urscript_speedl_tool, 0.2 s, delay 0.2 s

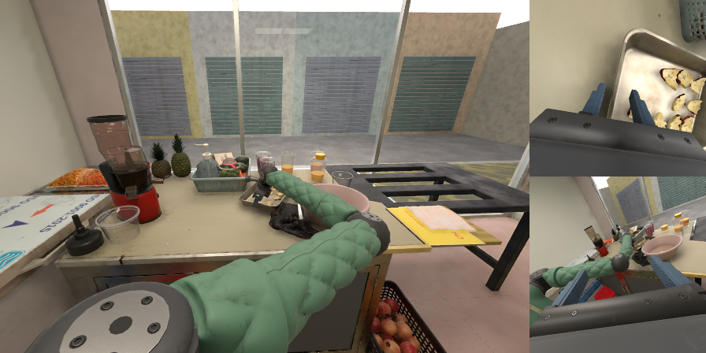R 551 175 237, -68 7 73, 73 21 65, 110. L -46 540 969, -30 89 35, 39 -22 89, 44. Camera 1392, 0 38 92, 100 1 0

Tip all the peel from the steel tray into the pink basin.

speedl(in_tool([0.000, 0.000, 0.000, 0.00, 0.00, 0.00]), a=5) # right
rq_move(0) # right
speedl(in_tool([-0.001, -0.001, 0.037, 0.00, 0.00, 0.00]), a=5) # left
rq_move(186) # left
